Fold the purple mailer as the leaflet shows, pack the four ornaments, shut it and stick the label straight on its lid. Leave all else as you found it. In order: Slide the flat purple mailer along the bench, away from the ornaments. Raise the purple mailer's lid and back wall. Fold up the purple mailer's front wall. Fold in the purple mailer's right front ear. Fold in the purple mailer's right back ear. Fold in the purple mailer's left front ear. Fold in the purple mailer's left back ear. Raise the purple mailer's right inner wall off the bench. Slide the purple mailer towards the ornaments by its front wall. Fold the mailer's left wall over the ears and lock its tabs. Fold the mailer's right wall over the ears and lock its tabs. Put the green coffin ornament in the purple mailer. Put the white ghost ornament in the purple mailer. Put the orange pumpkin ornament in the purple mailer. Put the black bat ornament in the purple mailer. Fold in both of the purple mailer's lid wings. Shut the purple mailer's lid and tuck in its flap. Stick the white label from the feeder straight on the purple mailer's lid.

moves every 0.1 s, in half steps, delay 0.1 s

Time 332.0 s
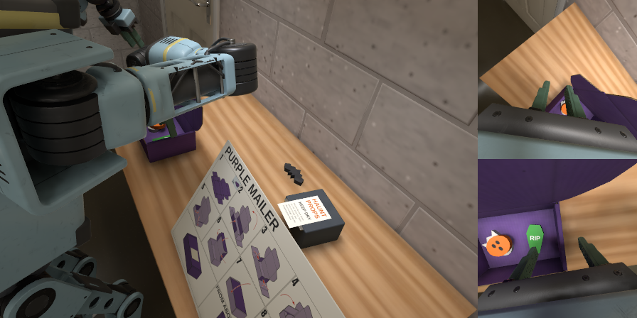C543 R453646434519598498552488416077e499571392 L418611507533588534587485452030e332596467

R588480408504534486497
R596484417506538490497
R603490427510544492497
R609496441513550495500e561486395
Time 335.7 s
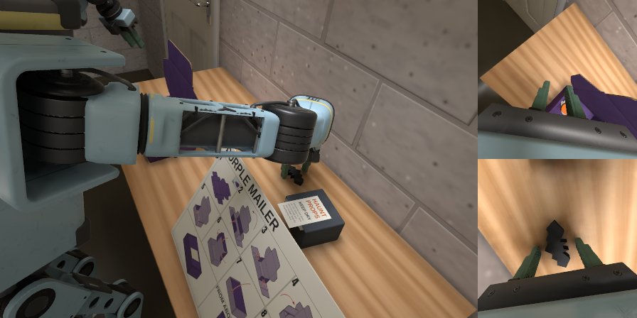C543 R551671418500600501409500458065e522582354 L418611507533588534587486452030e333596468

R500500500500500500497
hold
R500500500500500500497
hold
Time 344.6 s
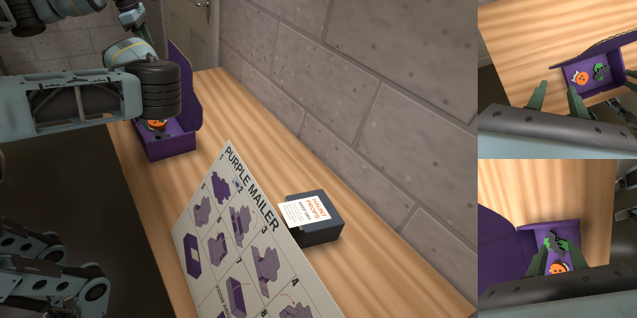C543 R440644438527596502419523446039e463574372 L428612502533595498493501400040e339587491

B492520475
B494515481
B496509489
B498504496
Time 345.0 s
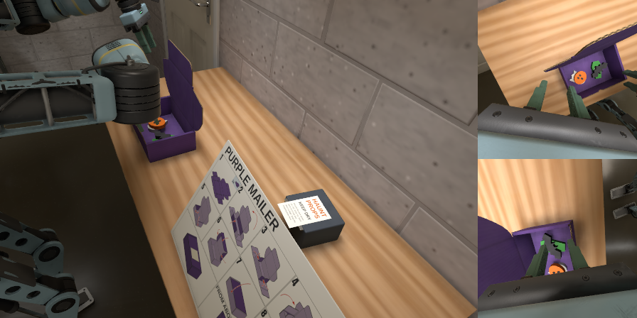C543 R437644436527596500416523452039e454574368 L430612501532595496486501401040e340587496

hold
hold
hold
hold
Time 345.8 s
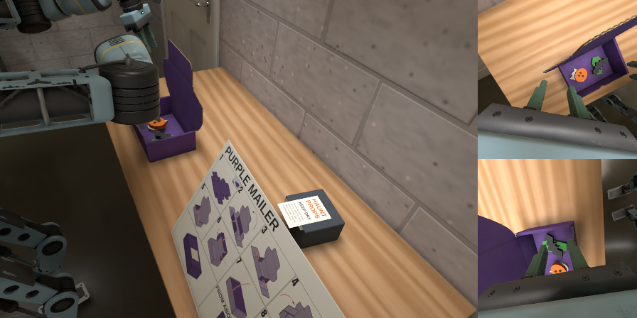C543 R441638435522597500415519451039e455572366 L431612501529596494473502404040e341586496

R576412488503496528500 L523504506509562515500
R582414496502498527500 L521502512509562515500
R588426501501498524500 L521502512507562513500
R597448510502498517500 L520502511504560514500
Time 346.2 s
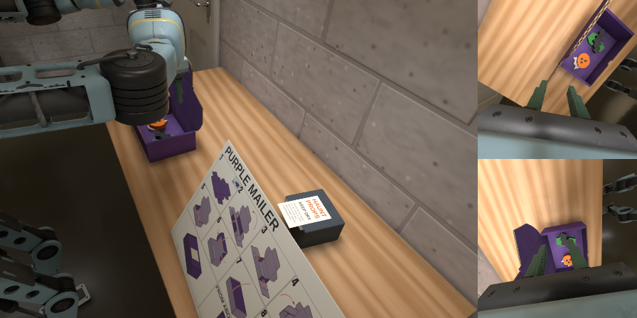C543 R459619433502600502413503450039e461564356 L436613503514599490432502427040e353578492

R598470519501498511500 L519502508503556512500
R564484515501498506500 L512502504502538507500
R523494506
R502500501 L498500503500502500500
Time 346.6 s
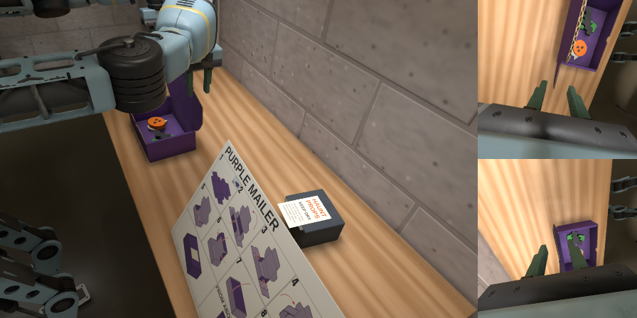C543 R476613436494600503414496449039e459561360 L439613504503599489412497453040e365569485

hold
hold
hold
hold
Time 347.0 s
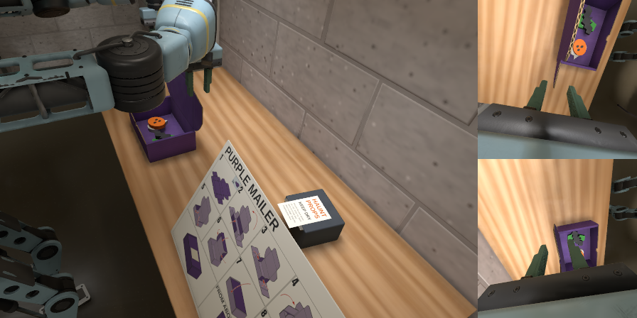C543 R476613436495600503414497449039e459561360 L439613505503599489412497453040e365569484

R500498500 L500496500
R500494500e507502498 Le498504509
Re512508497 L501496498e496516518
Re518518496 Le496528525
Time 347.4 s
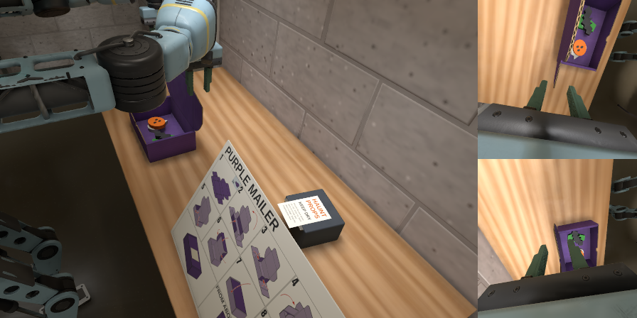C543 R475613436495600503414497449039e459560360 L439613505503599489412497453040e365569485

Re521520496 Le497530526
Re520522498 Le500532523
R500496500e517524498 L500496500e502530520
R500498500e513522500 Le503526515
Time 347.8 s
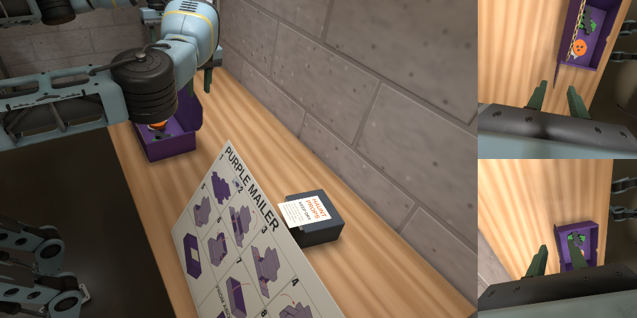C543 R476613436495600503414497449039e463565359 L439613505503599489412497453040e365576490

Re510520500 L500500500e504522511
R500500500e507514501 L500502500e502516507
R500502500e504510501 Le502510504
hold
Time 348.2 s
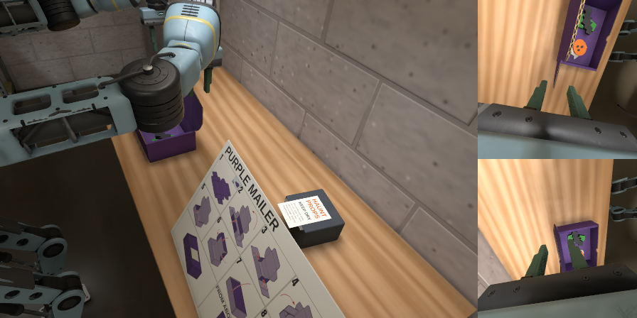C543 R476613436495600503414497449039e466570359 L439613505503599489412497453040e366581493

hold
hold
hold
hold
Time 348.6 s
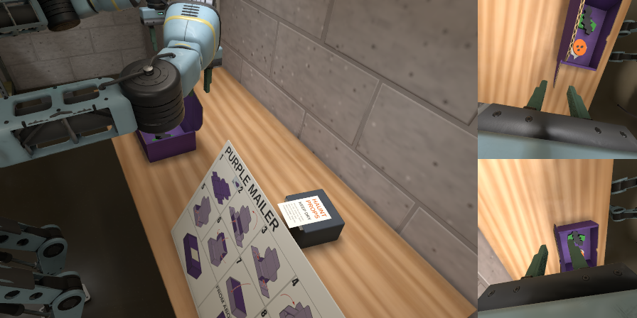C543 R476613436495600503414497449039e466570360 L439613505503599489412497453040e366581493

R500542503500502500495 L505542497500500500494
R499578504502502501481 L508578493500502500480
R499572502 L505572494
R499536502500500500478 L502536497500500500477
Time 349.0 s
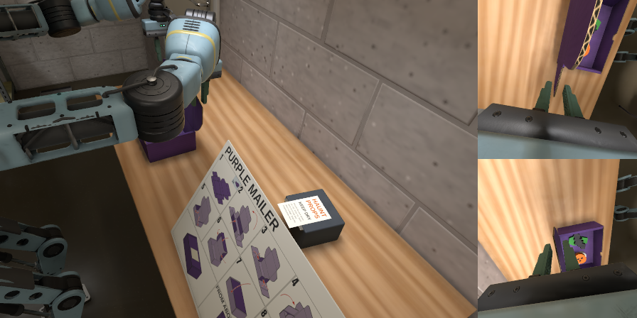C543 R475624437494600503414497450020e466575359 L440623504503599488411497454020e365586493

R497514500 L498514499
hold
hold
R500502500500504500500 L499502502502496501500
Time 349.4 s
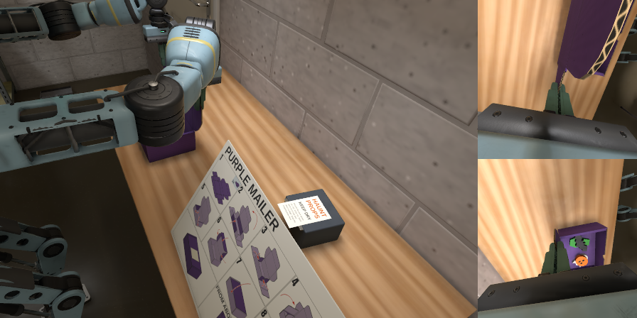C543 R475626437495600503414497450002e466577359 L440626503503599489411498454002e365589492

R492502497500522500500 L494502498500482503500
R485502493498542499500 L488502493500464503500
R478502493501558496500 L482502488503448500500
R472502493502566494500 L478502483504436498500e461528520
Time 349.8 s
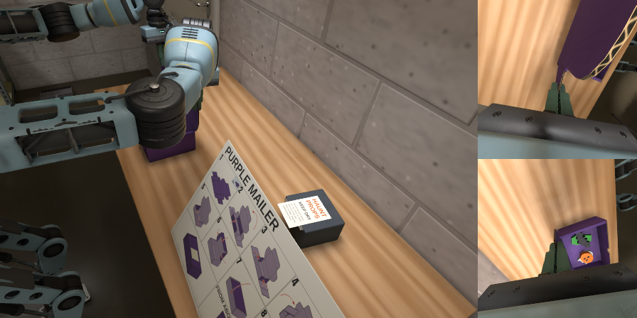C543 R473626436496600504405497469002e467577358 L438626502506599490422498438002e363591494

R472502496501570496500 L481502479503430500500e465512521
R474502500501570498500 L485502478499430502500e476506514
R476504504501570498500 L487504477499430502500e484508508
R474504507502572497500 L489504476500430500500e483502509
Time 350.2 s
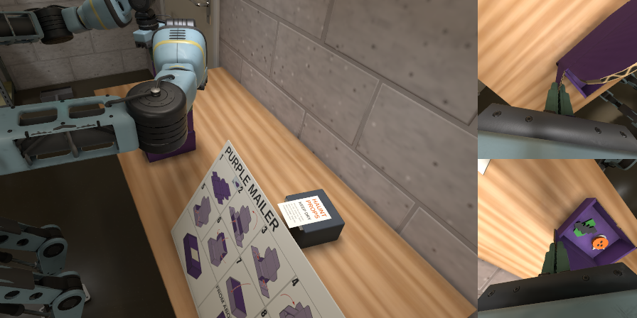C543 R467626435501600506402500520002e468578355 L434626498512599496462501407002e355595498

R471506508505572494500 L488506473501430496500e480506509
R471508508507570491500 L488508470502430491500e478518505
R470510509510568487500 L488512467501432486500
R468514508515566484500 L486514469502436481500
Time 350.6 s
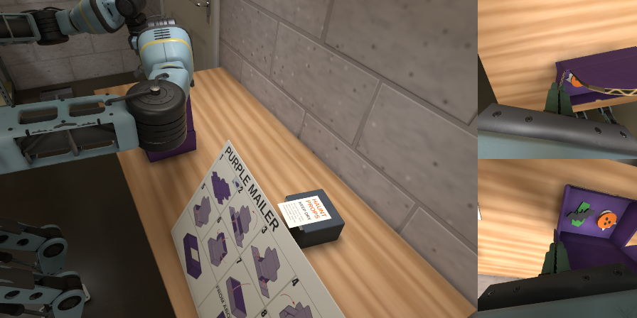C543 R460627437510599509426502567002e467578356 L432627491519598506514503401002e350597500

R468516505519558482500 L487518472503442474500
R469522501523550477500 L484524472504450470500
R468532492526530464500 L476536479512470459500
R464544484529512451500 L465548483521490451500
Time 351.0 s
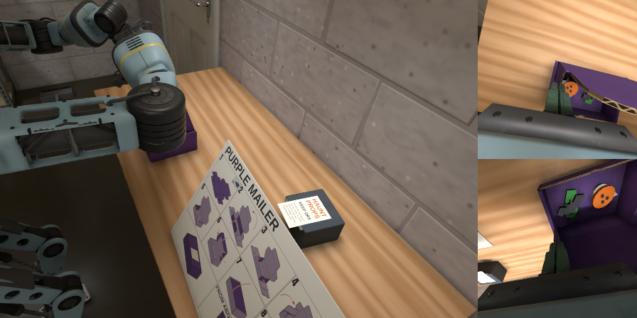C543 R453631438532593517457498590002e467579358 L429630485537591520551499414002e343605500

R466550481527504447500e489524520 L464554487525498449500e393568494
R471550485525502449500e483522535 L469556491527498450500e400564482
R482534491519502464500e485512532 L479542494519498466500
R494514495e493502515 L491520498507498488518
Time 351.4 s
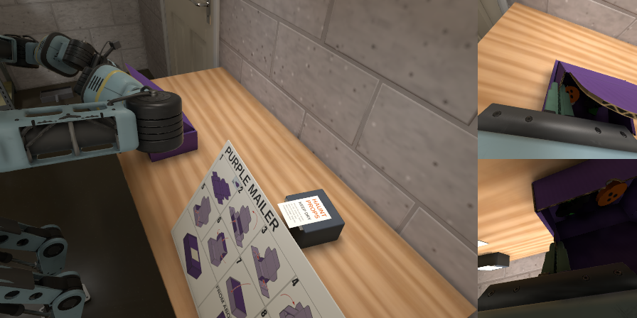C543 R446641434564569534457495590002e465584362 L422640481568564536550495414002e321619499

hold
R503500500500500500500 L502502501
hold
hold
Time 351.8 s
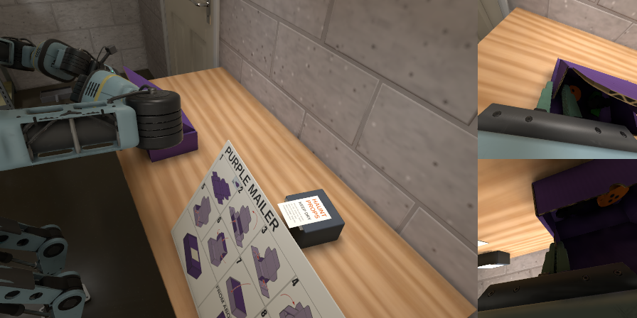C543 R446641434566567534458496591002e464584364 L421641481569562537551495414020e317621498

L483484492
L461464479
L457464486508518506500
L473478509517542514520
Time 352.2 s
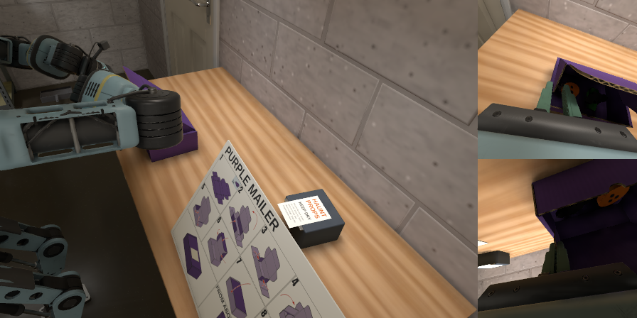C543 R446641434566567534458495590002e464584364 L416636478569562536549496413020e316620499

L484488523522556517500
L486490524526560516500
L485486522527560511500
L487482520528560507500e448432515
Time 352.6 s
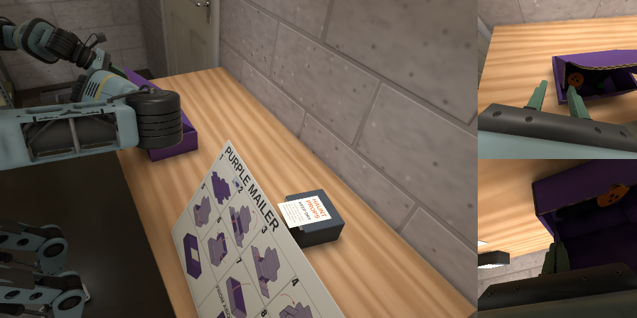C543 R446641434566567534458496590002e464584364 L412633483573566519510517402040e304607505

L489476514528560504500
L494472508528560500500
L500472500529560495500
L504472495530558491500
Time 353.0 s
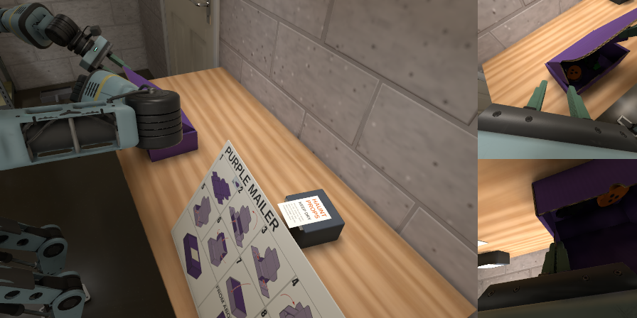C543 R446641434566567534458496590002e464584364 L410628485576565499467537413040e294594507

L506472492530558488500
L506472489531558486500
L506472489531556481500
L506474489531554476500
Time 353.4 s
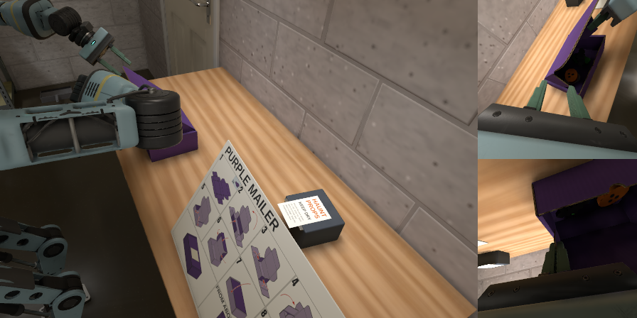C543 R446641434566567534458496590002e464584364 L411622483578560479441558445040e292590507

L506480492523538480500
L504490495509518492500
hold
L500500500500500500500
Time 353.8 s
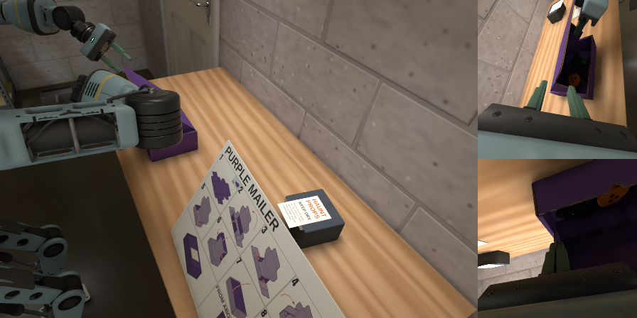C543 R446641434566567534458496590002e464584364 L412619482578555469437570467040e292590507

hold
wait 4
R500498500
hold
hold
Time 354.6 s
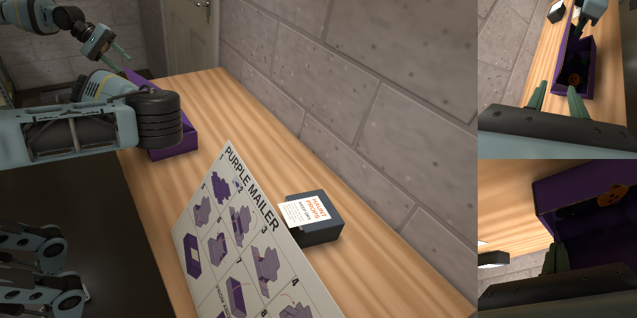C543 R446641434566567534458496590002e464584364 L412619482578555469437571467040e292590507

hold
L525502456501500498490
L550504412
L560504392501502498500e591530508
R501502498 L559502394
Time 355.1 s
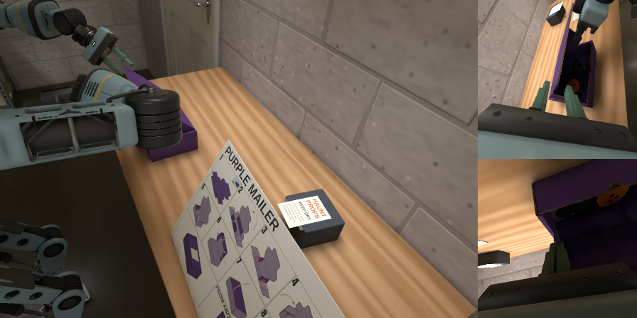C543 R446641434566567534458496590002e464584364 L417619473578554469438571467030e299593508

L558502395
L554504403501502498482
L534502441
R500500500 L512500482500500500500
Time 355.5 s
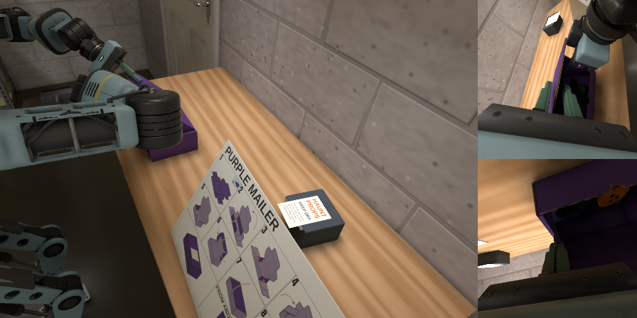C543 R446641434566567534458496590002e464584364 L430619450578554468438572469016e321601507

L500500500
R499500502502500501518 L499500502500500500496
R500500500
L500500500
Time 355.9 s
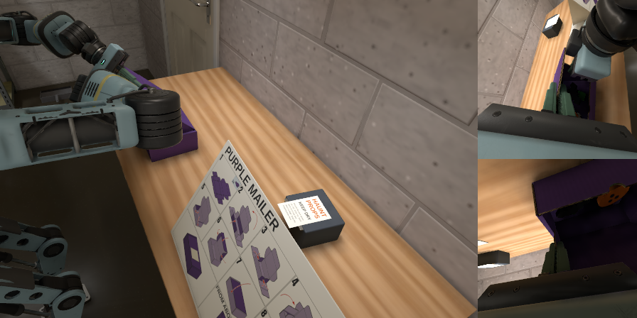C543 R446641434566567534458495590006e464584364 L431619448578554468438572469006e324602507

hold
R496496499
R482476491501502498500e496466515
R470460476501504498500e493436522
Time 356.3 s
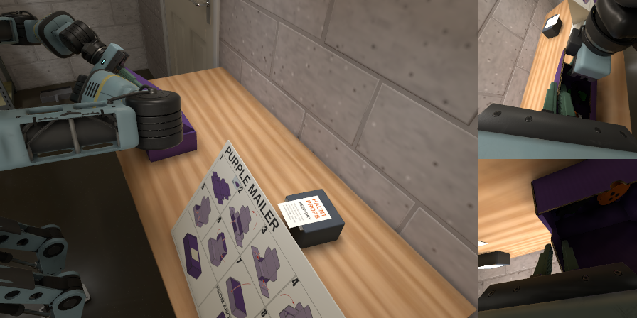C543 R446641434565567534458495590020e464584363 L431619448578554468438572469006e324602507

R493474448e507440488
R528502423e527470440
R559514419e535490411
R574512439498498503540e534488399
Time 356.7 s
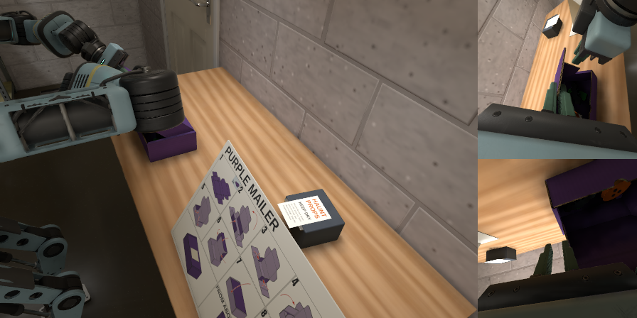C543 R445636423566567534459495591020e466574360 L431619448578553468438572469006e324602507

R582504483496486518540e527474389
R585498521494472533540e518468387
R580492543496464540540e508472409
R571490556500460541540e502478443
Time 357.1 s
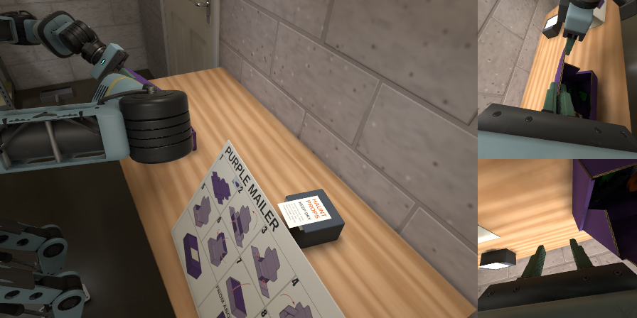C543 R462638418554576538451491587056e472569337 L431619448578554468438572469006e324602506

R553492562505460539540
R531498568507462536500
R512504571510464533500
R493508576514464534500
